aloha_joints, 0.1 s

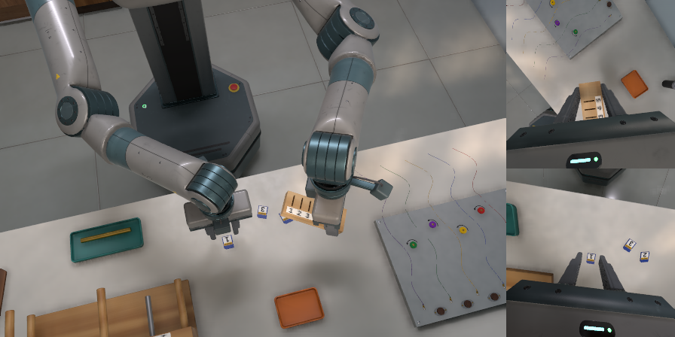R joints 72 -3 -58 52 55 -102 46, 739 29 49, 0 0 -100, 0 100 0, 42. L joints 82 20 -61 58 -123 107 -90, 801 259 159, 9 17 -98, 88 -47 0, 49. Torso joints 655. Camera 1028 43 974, -42 9 -90, 24 97 -1
[1.432, 0.356, -1.072, 1.008, -2.142, 1.875, -1.562, 0.39, 1.261, -0.047, -1.020, 0.910, 0.962, -1.784, 0.800, 0.33, 0.655]

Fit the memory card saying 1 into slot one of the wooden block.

[1.432, 0.356, -1.072, 1.008, -2.141, 1.876, -1.563, 0.31, 1.253, -0.048, -1.023, 0.909, 0.958, -1.776, 0.799, 0.33, 0.655]
